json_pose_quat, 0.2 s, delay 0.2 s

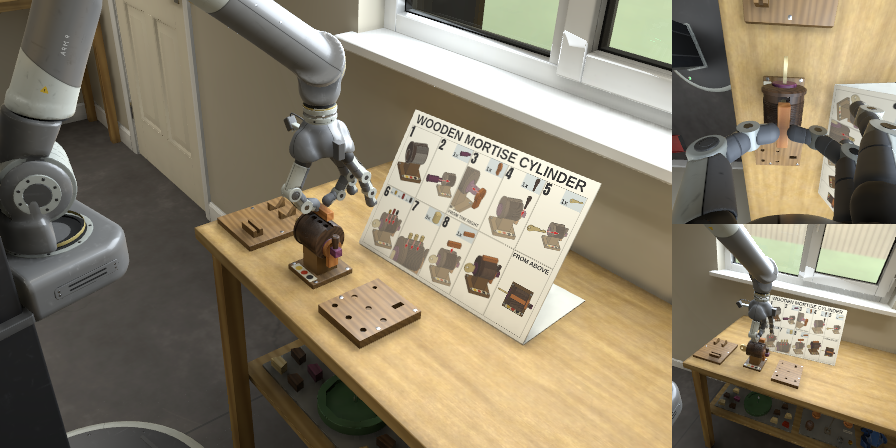R 465 -257 952, 0 -1 -100, 97 -23 0, 8, tips 0 -18 158, 30 95 176, 0 14 160, -30 95 176. Camera -364 -1014 1597, 64 56 -52, 66 -75 0
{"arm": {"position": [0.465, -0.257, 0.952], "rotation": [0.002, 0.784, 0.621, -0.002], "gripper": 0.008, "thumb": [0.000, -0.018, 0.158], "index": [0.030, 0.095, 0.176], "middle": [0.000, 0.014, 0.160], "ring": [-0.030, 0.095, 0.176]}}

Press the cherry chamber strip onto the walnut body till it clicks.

{"arm": {"position": [0.466, -0.256, 0.948], "rotation": [0.002, 0.781, 0.624, -0.001], "gripper": 0.000, "thumb": [0.000, -0.012, 0.155], "index": [0.030, 0.094, 0.176], "middle": [0.000, 0.006, 0.156], "ring": [-0.030, 0.096, 0.176]}}
